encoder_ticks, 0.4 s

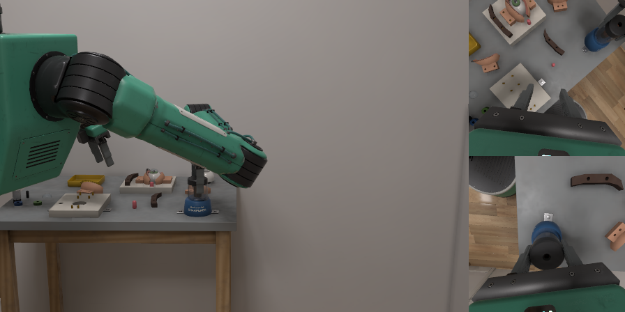R joints 57 27 -60 85 60 -100 97, 643 -155 881, -1 1 -100, 76 65 0, 58. L joints 48 30 -53 121 -133 103 43, 524 90 960, 31 -14 -94, -42 -91 0, 55. Torso joints 670. Base. Camera -809 -978 1355, 88 43 -22, 44 -90 0
2696,2354,1371,3017,2730,914,3152,58,2590,2386,1440,3428,539,3216,2540,55,670,0,0,2048

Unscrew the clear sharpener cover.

2725,2368,1321,3018,2763,943,2783,48,2590,2386,1440,3427,539,3215,2540,55,670,0,0,2048
